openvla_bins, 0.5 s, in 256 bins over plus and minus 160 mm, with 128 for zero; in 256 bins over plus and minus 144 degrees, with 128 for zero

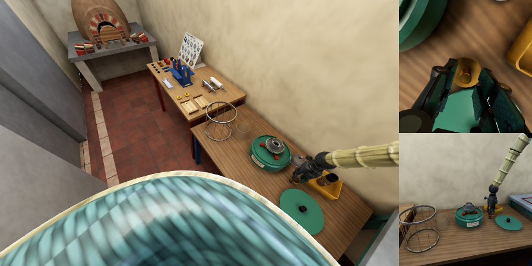R 624 276 837, 0 61 79, 85 42 -32, 34. Base. Camera 1621, 0 -61 -80

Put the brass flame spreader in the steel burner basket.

128 138 141 128 128 128 77 128 128 128
